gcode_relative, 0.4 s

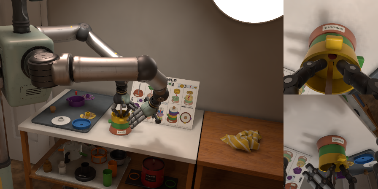R 604 -85 168, -4 54 -84, -100 -7 0, 126, tips 0 -75 145, 23 74 147, 0 74 147, -23 74 147. L 578 90 123, 10 13 -99, -91 41 -4, 13, tips 0 18 145, 23 -102 129, 0 -13 147, -23 -102 129. Base. Camera -217 -1292 937, 51 76 -39, 84 -53 6

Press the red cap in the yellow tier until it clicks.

T2 G91 G1 X0.1 Y-0.5 Z-3.2 A0.0 B0.0 C0.0 S0.0
T2 M100 (thumb) 0.0 -5.2 -0.2
T2 M100 (middle) 0.0 5.6 -0.1
